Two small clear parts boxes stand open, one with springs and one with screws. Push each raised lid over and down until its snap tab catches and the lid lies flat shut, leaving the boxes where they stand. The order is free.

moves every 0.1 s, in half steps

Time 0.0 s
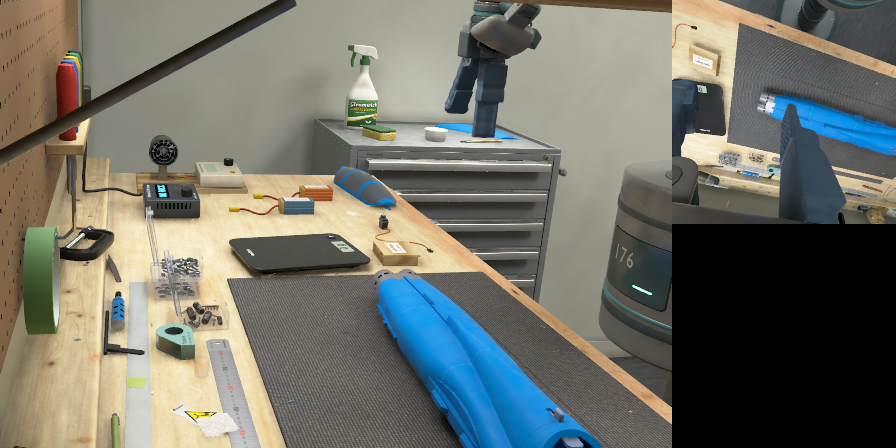C516 R555543532500600500526500403090e624412536

R503498500500500500460
R491502498499500504460
R474506496499500510460
R451514493500500516460
R429522487500498518460
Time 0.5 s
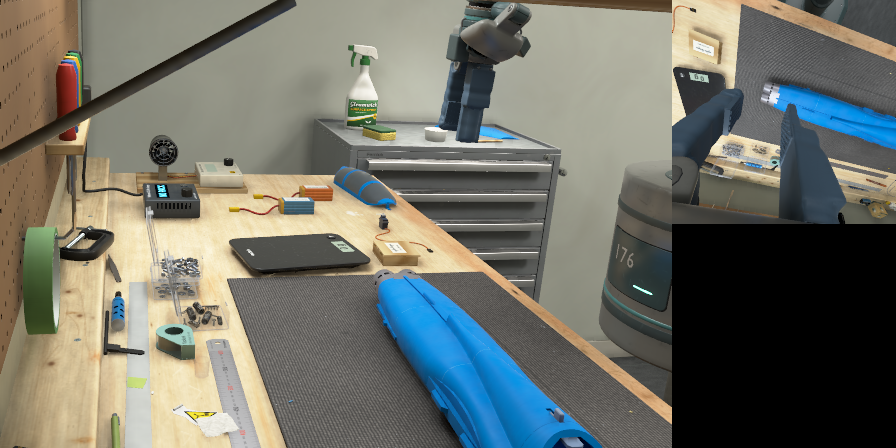C516 R547545530492600499526501403047e621413535

R414528484500498521460
R404530484499498523462
R399530483498498524500
R399530483498500524500
R401532481498500524500
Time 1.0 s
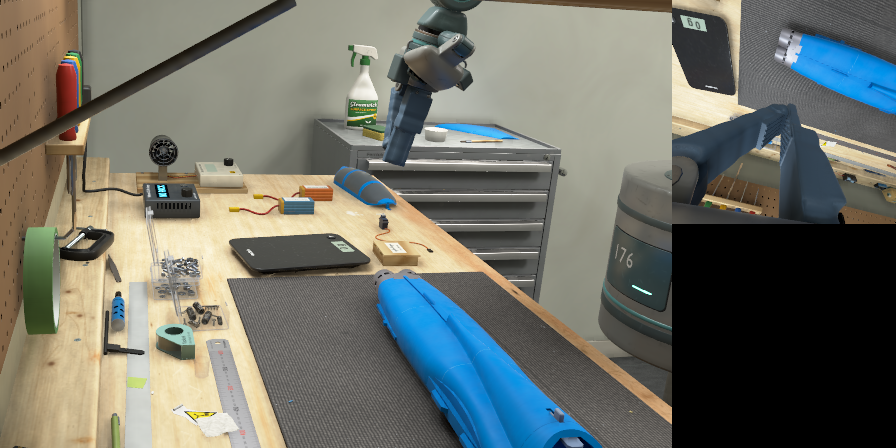C516 R520554525473596498526505404000e604420533

R401532481498498524500
R401532481498498524500
R401532481496500526500
R401532481496500526500
R399530480498498524500
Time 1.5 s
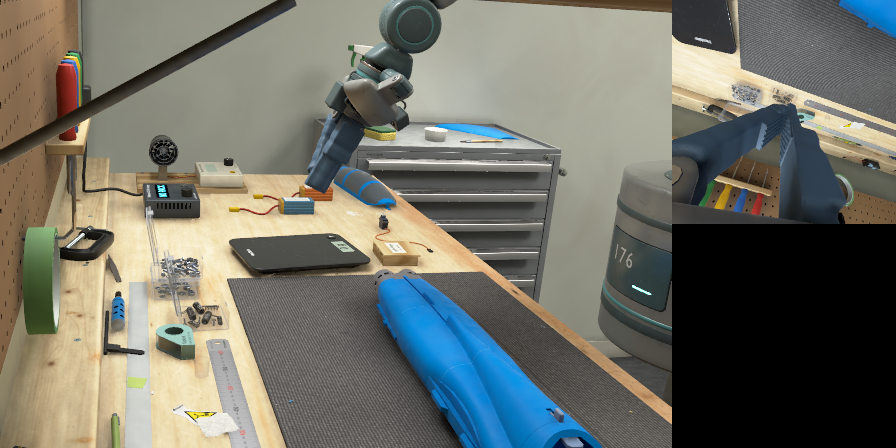C516 R493564520454588495526508404000e586432530

R400530478498498524500
R402532480496500523500
R406530481496500523500
R415526483497500519500
R432520487498500514500
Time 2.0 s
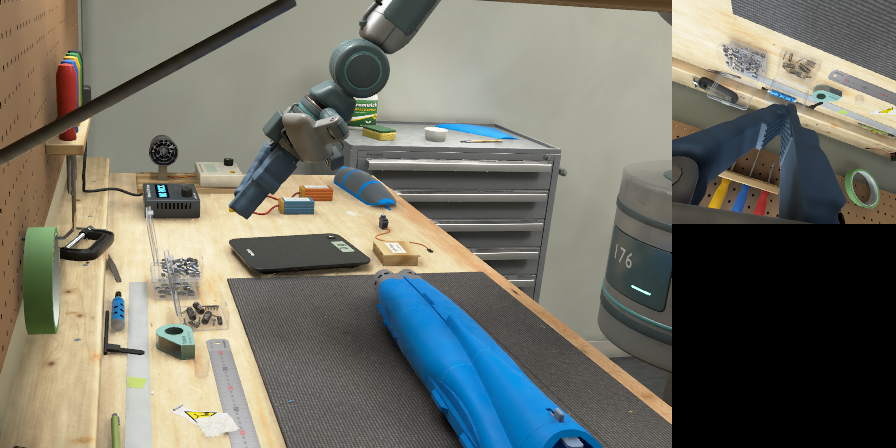C516 R468573515439579493524510404000e571448527

R451514490
R470508493
R481504494
R491502498
hold
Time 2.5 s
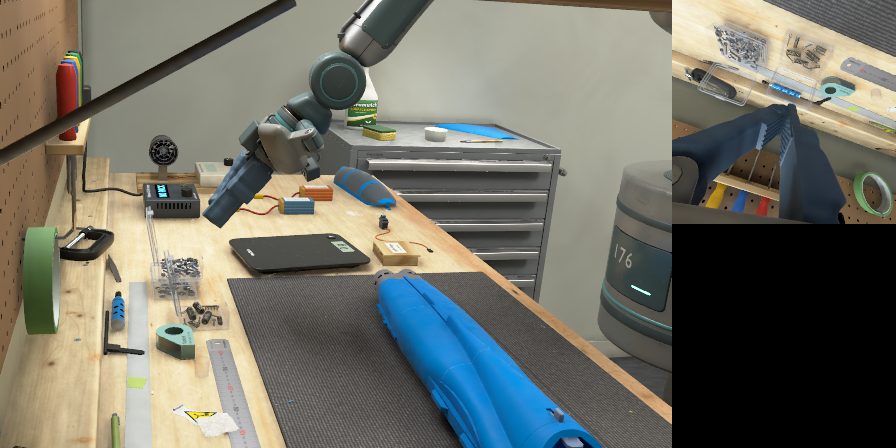C516 R461576513437578492524510404000e567455526

hold
R503496500
hold
R498498499
R483500496
R464504490497502500500
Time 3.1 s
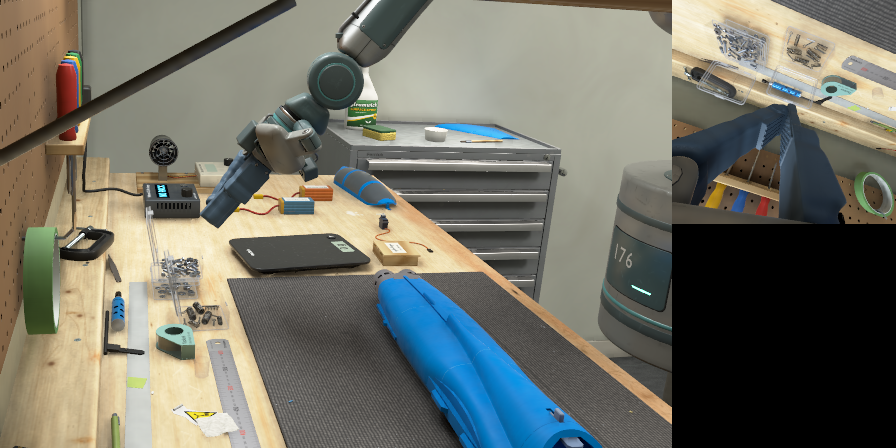C516 R459576513437577492524510403000e566456526

R440512484496502502500
R429520479496502502500
R429528479497502503500
R437534481497502503500
R455538488497502503500
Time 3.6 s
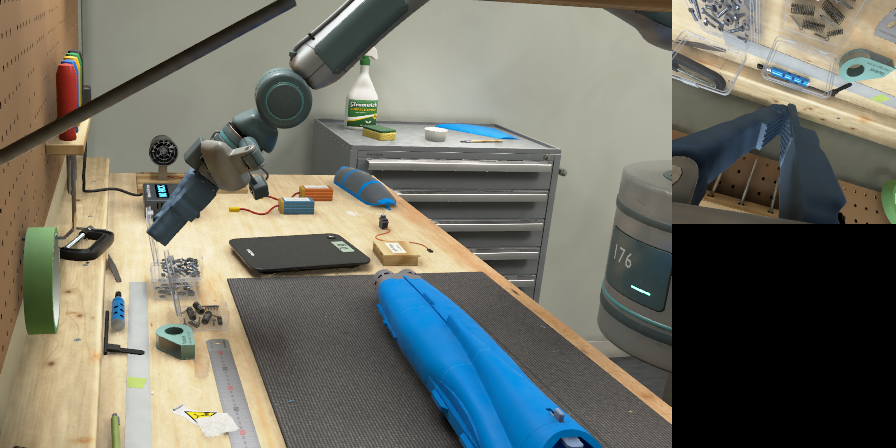C516 R442583507437577491522507403000e557473524

R472538492
R491532498
R507526501
R525512505
R538500508
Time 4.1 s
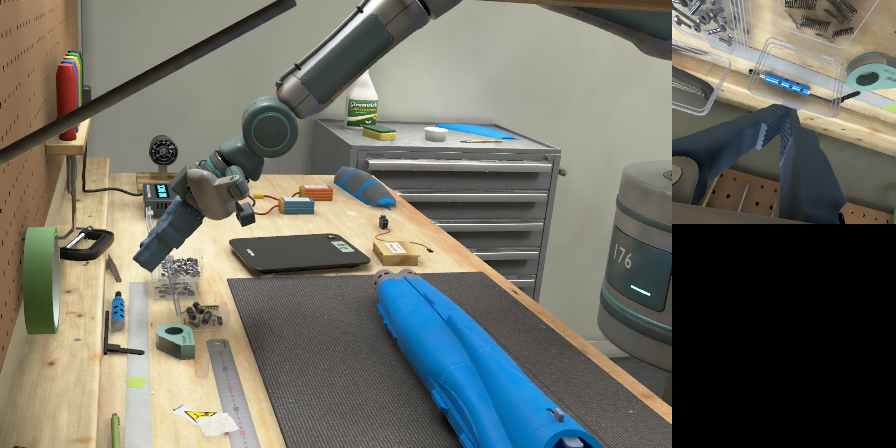C516 R440591507436576491522507403000e555480523

R545492512500500500500
R549496513501500498500
R549504513
R549510513
R548518512500500497500
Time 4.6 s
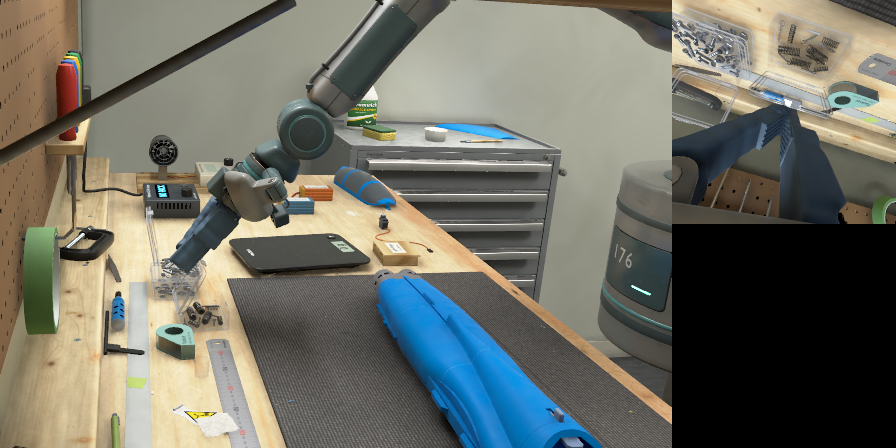C516 R452592510436576491522507403000e558471525

R543524511
R535530509501500498500
R526530506
R517526504
R512520502
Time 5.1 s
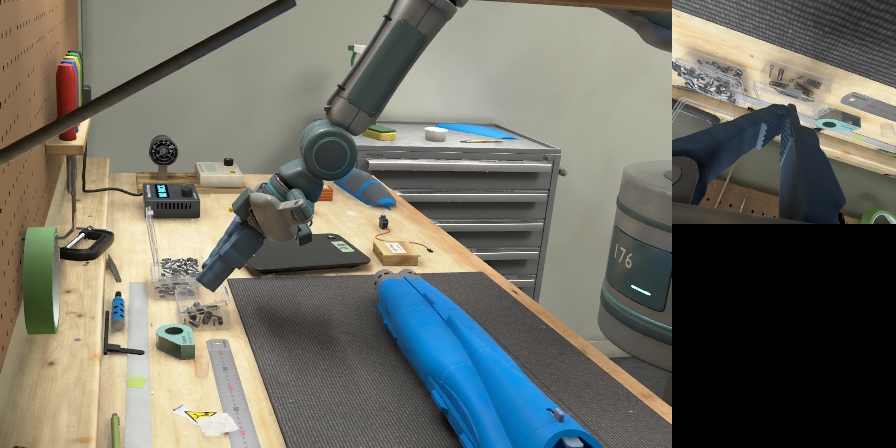C516 R460600513437577492522507403000e557472525

R507516501
R506514500
R503516500
R503520500
R503518500
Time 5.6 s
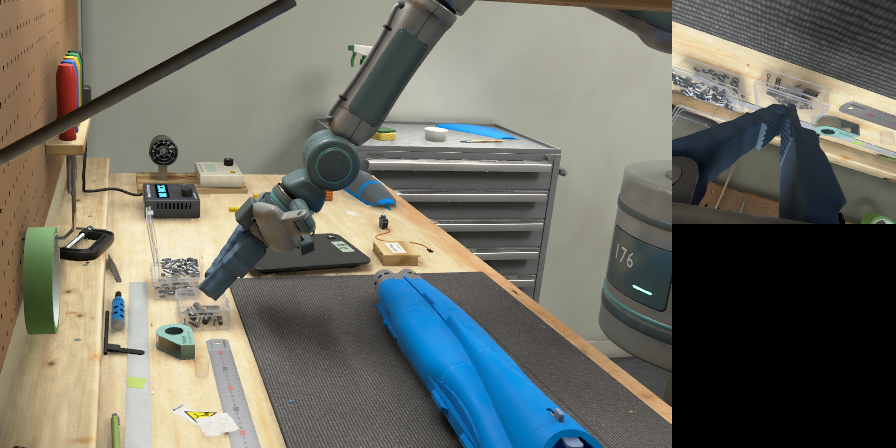C516 R461603513437577492522508403000e556475525

hold
hold
R503502500
R503482503
R500452513501500498500
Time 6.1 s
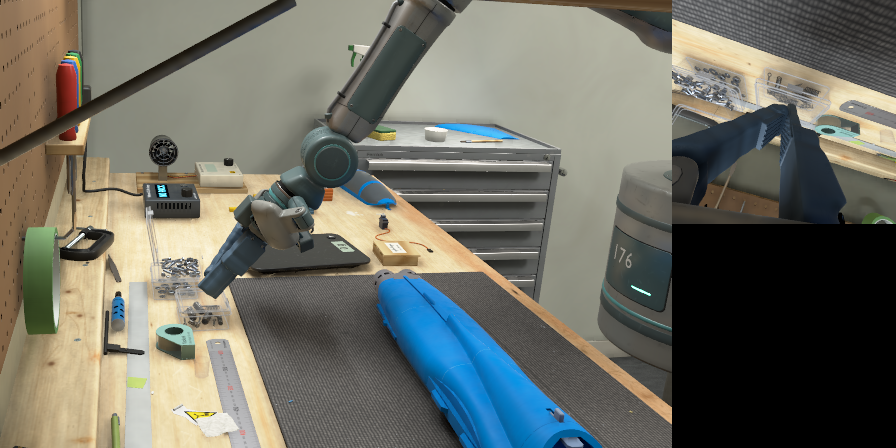C516 R460601513438578492522508403000e557474525

R495422527503502500500
R487414546504504501500
R479420561504504501500
R472428570504504501500
R469432573504504501500
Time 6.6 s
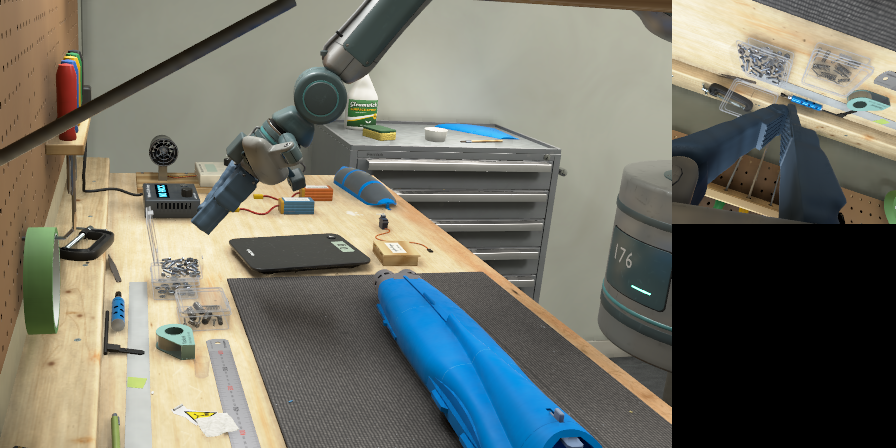C516 R454580528437577497518511402000e562462532

R470440569504504501500
R472448563504504501500
R477462549504502501500
R481472534
R486482520502500501500
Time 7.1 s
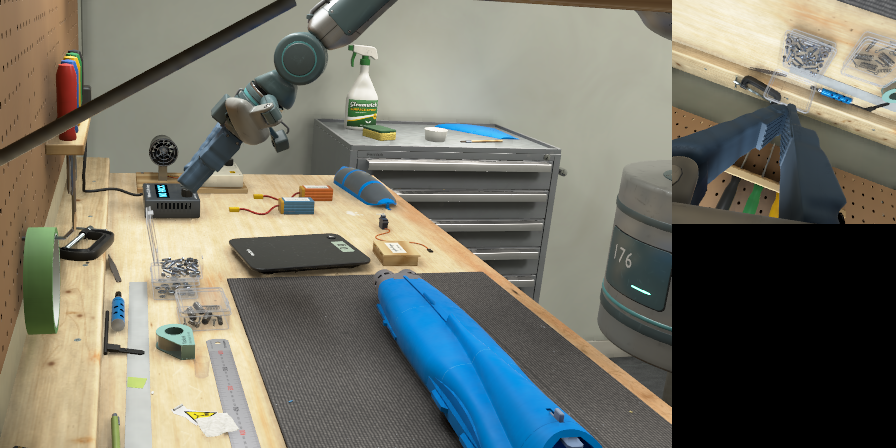C516 R447570540436577501516514402000e563459538

R489486509
hold
hold
hold
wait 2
R505494497
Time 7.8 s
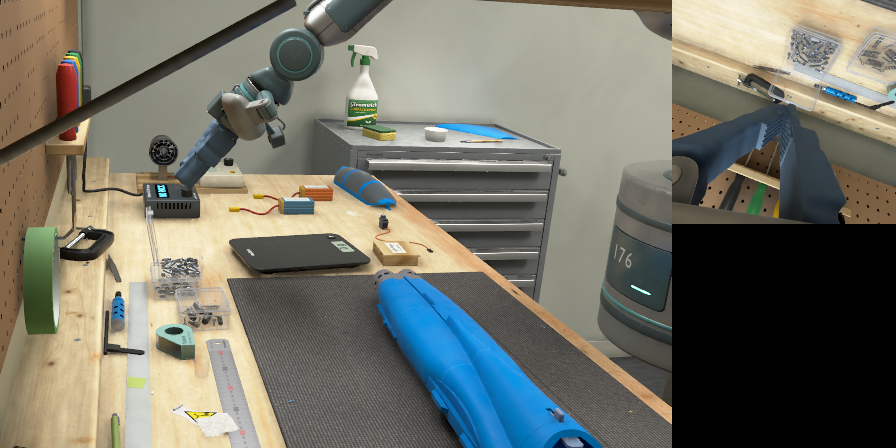C516 R446569541436577501516515402000e563460539

hold
hold
hold
R485498496499502502500
R467500490
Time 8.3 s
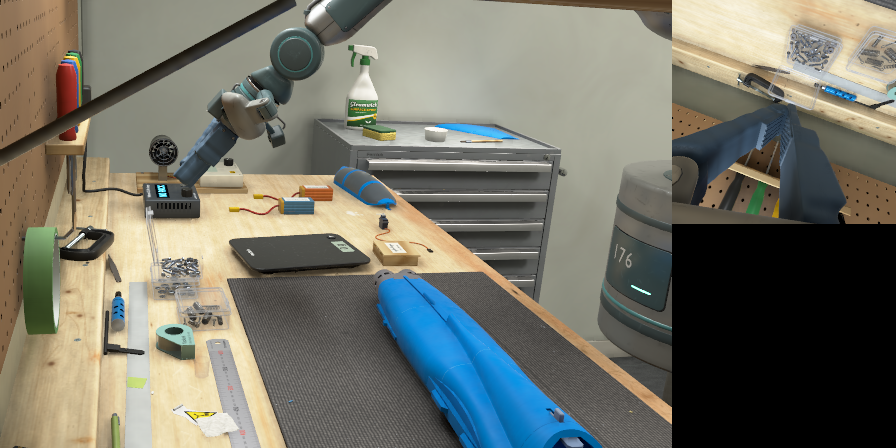C516 R445569541436577501516514402000e562460539

R446508486497502503500
R433516483496504502500
R433528483496504502500
R442534485496502505500
R459538489
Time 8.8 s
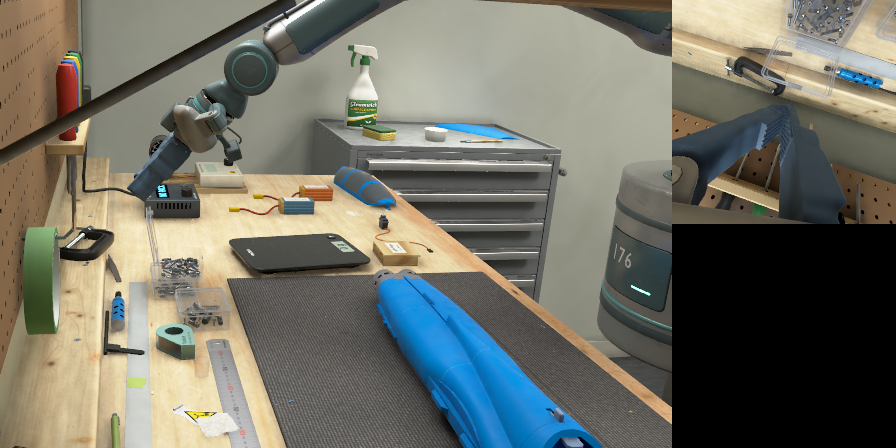C516 R428575536435576500513511401000e554479537

R475536492
R494530495
R508524499
R524512502
R537502505500500500500
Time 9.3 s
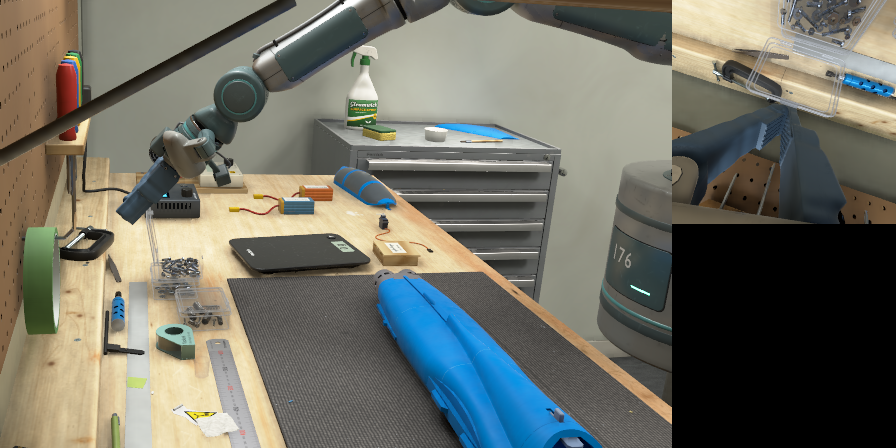C516 R426584536434575500513511401000e552486537

R544496506
R548500509501500498500
R549506510
R548512509500502497500
R546520508
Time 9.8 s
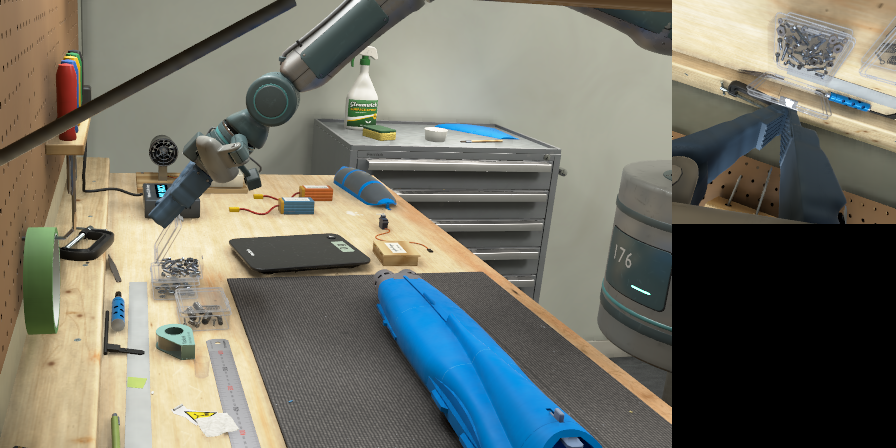C516 R438585539435576500513511401000e555475538

R542524507501500498500
R535528506
R525526505501500498500
R516522503
R509518502
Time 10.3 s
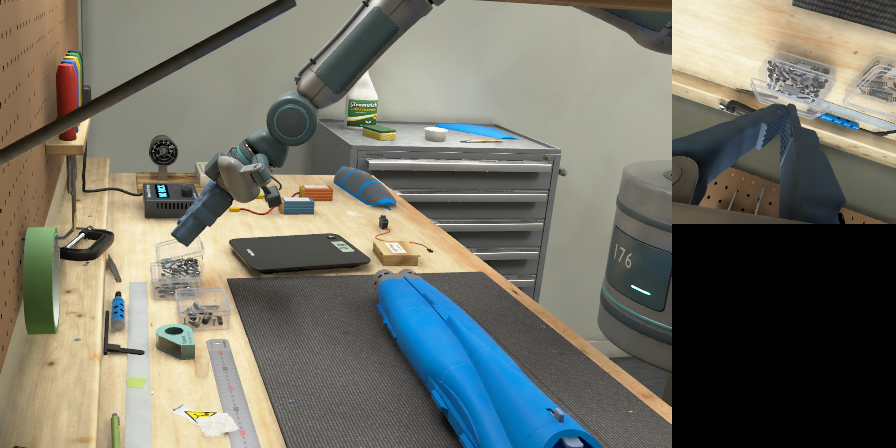C516 R446593540436577501513512401000e555475538

R507514501
R504512501
R504514501
R504518501
R503516500
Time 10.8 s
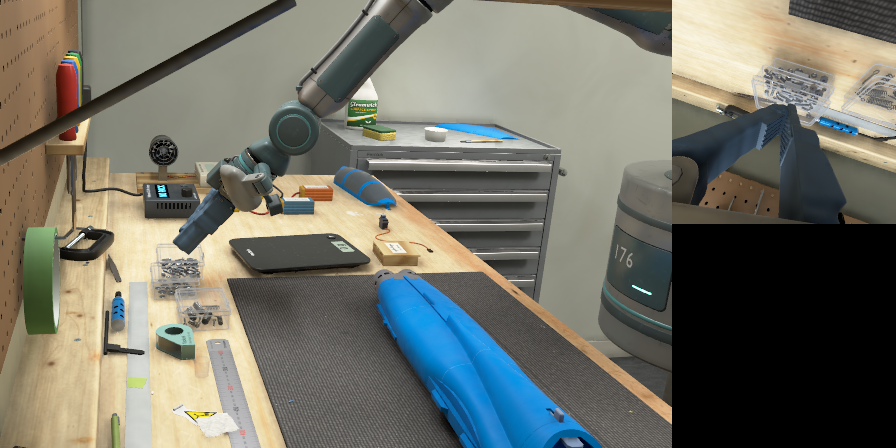C516 R446595540435576501512512401000e555477539

R503516500
hold
hold
R504500501
R506482500500500497540
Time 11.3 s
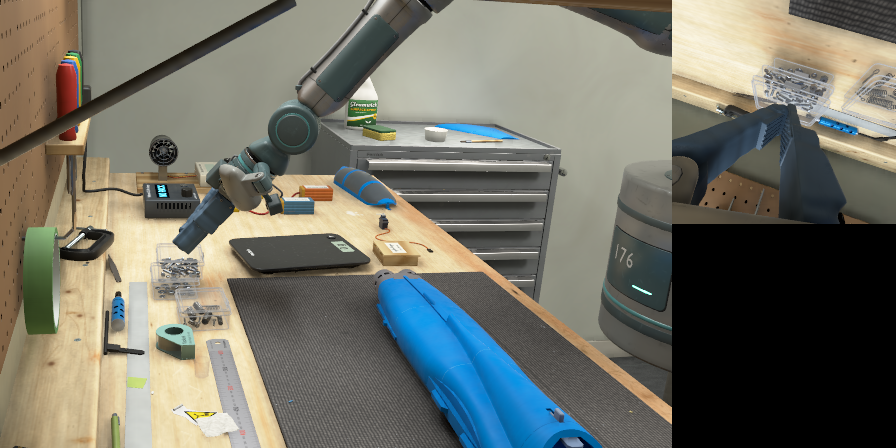C516 R446595540436577501512512401000e555477539

R510454501501500498540
R518424500500500500540
R535414499500500500540
R549418497501500498540
R555432497500500497540
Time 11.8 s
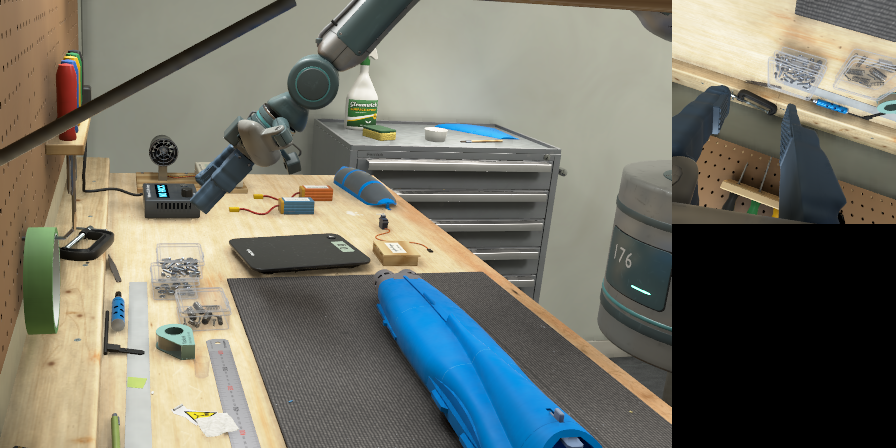C516 R454576540436577501513512402076e562461538

R552446497
R542464497
R529478496
R515490497
hold
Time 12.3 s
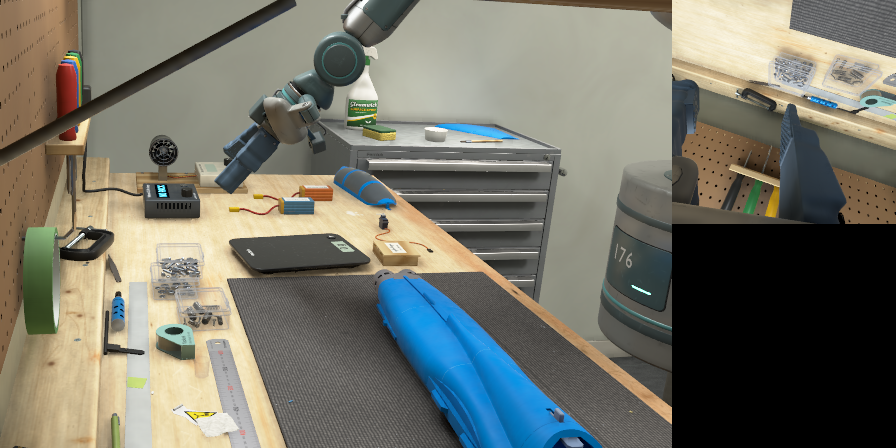C516 R461570540437578501513512401089e569450538

hold
hold
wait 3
R503496503
hold
hold
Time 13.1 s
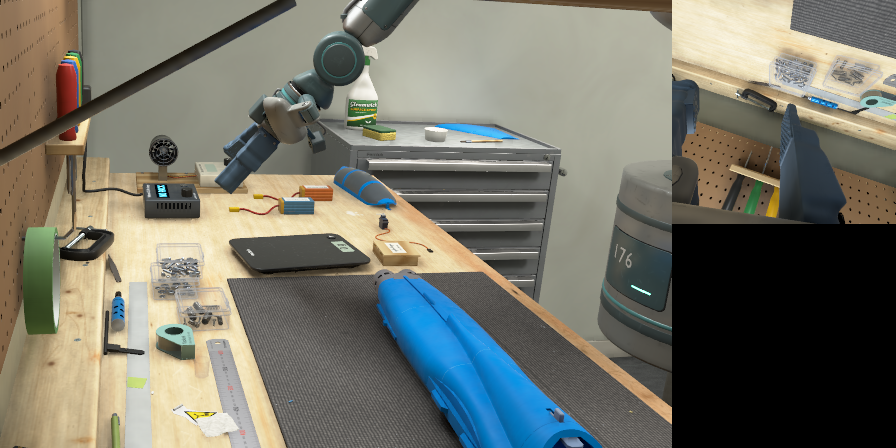C516 R461570540437578501513512401089e569450538

hold
hold
hold
hold
hold
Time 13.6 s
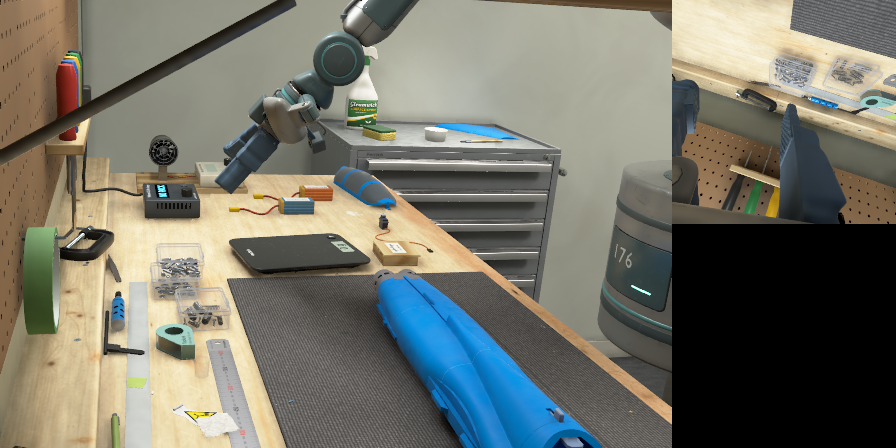C516 R461570540437578501513512401089e569450538

hold
hold
hold
hold
hold
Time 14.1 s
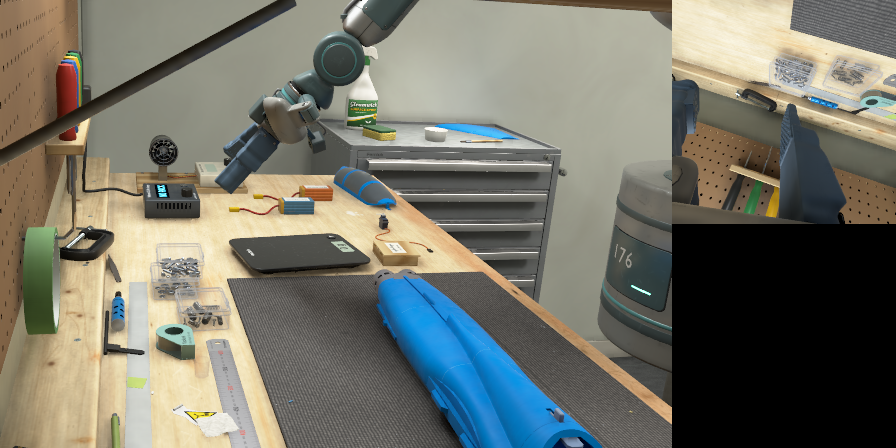C516 R461570540437578501513512401089e569450538

done
